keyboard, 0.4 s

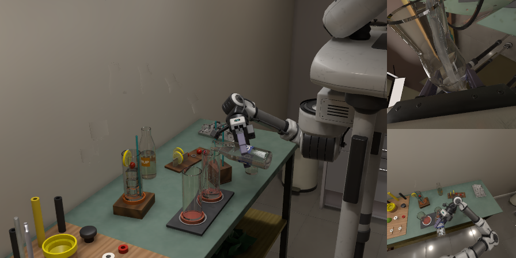R 152 661 1344, 9 44 -89, 20 87 45, 58. Base. Camera 1701, 0 39 92, 100 1 0

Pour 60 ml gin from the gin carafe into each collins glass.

> f3 w1 i1 j1 x9
